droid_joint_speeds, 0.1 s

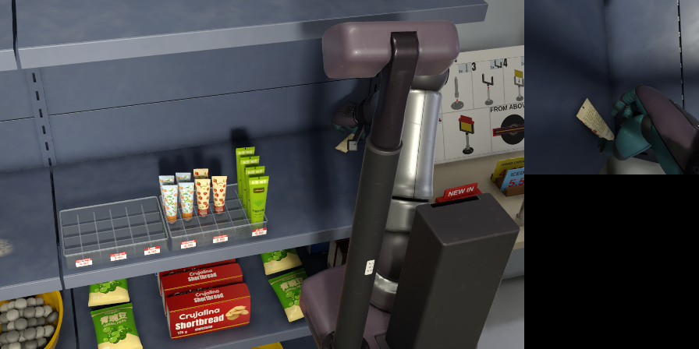R joints 24 35 7 100 96 12 -160, 641 -155 884, 34 -44 -83, 80 61 0, 25, tips 15 19 125, 15 75 125, 6 44 74, -10 40 66, -22 39 60. Torso joints 609. Base. Camera -769 577 1967, 74 -25 -62, -29 -96 4

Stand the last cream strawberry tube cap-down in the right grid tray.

[-0.21, 0.07, -0.27, -0.01, 0.22, 0.13, -0.12, 0.80, 0.000, 0.012, 0.000, 0.001, -0.009, 0.000, 0.000, 0.000, 0.000, 0.000, 0.000, 0.000, 0.000, 0.000, 0.000, -0.003, 0.000, 0.000, 0.00]
